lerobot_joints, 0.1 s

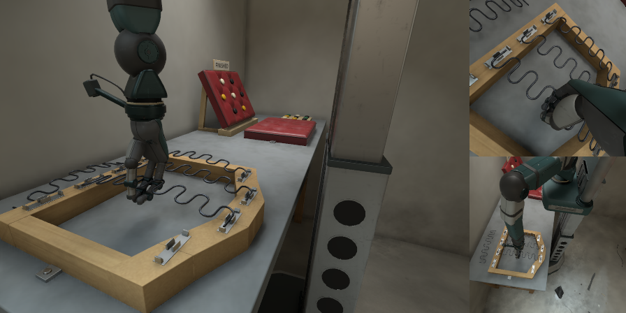R joints -56 83 100 -3 151, 284 335 870, 6 61 -79, -7 -79 -61, 1, tips 15 46 121, 22 65 125, 5 61 126. Torso joints 971. Base. Camera -11 629 1072, 31 -89 -32, -94 -34 2
{"j1.pos": -55.8, "j2.pos": 82.8, "j3.pos": 99.8, "j4.pos": -3.4, "j5.pos": 151.0, "grip.pos": 2, "thumb_x.pos": 15.4, "thumb_y.pos": 46.4, "thumb_z.pos": 121.3, "index_x.pos": 21.6, "index_y.pos": 64.9, "index_z.pos": 125.3, "middle_x.pos": 4.7, "middle_y.pos": 60.9, "middle_z.pos": 126.3, "t1.pos": 970.7, "forward.pos": 0.0, "left.pos": 0.0, "turn_left.pos": 0.0}

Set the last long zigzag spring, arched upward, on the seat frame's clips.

{"j1.pos": -55.9, "j2.pos": 82.9, "j3.pos": 99.6, "j4.pos": -3.4, "j5.pos": 151.1, "grip.pos": 18, "thumb_x.pos": 13.4, "thumb_y.pos": 36.4, "thumb_z.pos": 122.3, "index_x.pos": 21.6, "index_y.pos": 72.9, "index_z.pos": 126.3, "middle_x.pos": 4.7, "middle_y.pos": 65.9, "middle_z.pos": 126.2, "t1.pos": 970.6, "forward.pos": 0.0, "left.pos": 0.0, "turn_left.pos": 0.0}
